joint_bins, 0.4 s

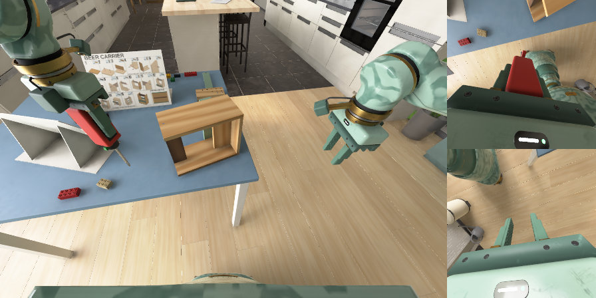R joints 89 63 -79 120 -130 119 103, 400 -284 291, 0 -1 -100, 100 6 0, 37. L joints 120 60 -99 117 145 -116 79, 401 273 377, 1 -2 -100, -26 -96 2, 42. Torso joints 379. Base. Head 0 50. Camera 128 0 632, 64 0 -77, 0 -100 0

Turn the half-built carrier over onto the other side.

128 128 128 128 128 128 128 85 128 128 128 128 128 128 128 74 128 146 212 110 128 128
